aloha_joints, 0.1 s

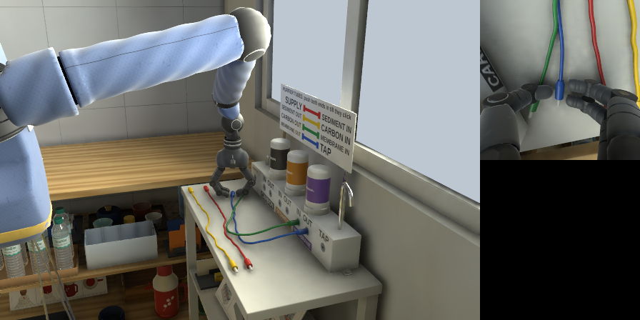R joints 104 6 -124 91 -57 14 25, 771 85 7, 0 0 -100, -86 51 0, 21, tips 0 -23 159, 15 21 160, -15 21 160. Torso joints 576. Base. Camera 111 -1188 641, 45 83 -33, 88 -48 0
[1.819, 0.102, -2.161, 1.582, -1.002, 0.239, 0.439, 0.14, 0.000, -0.023, 0.159, 0.015, 0.021, 0.160, -0.015, 0.021, 0.160, 0.576, 0.000, 0.000, 0.000]

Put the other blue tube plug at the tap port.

[1.814, 0.104, -2.164, 1.582, -1.001, 0.238, 0.437, 0.14, 0.000, -0.022, 0.159, 0.015, 0.020, 0.160, -0.015, 0.021, 0.160, 0.575, 0.000, 0.000, 0.000]
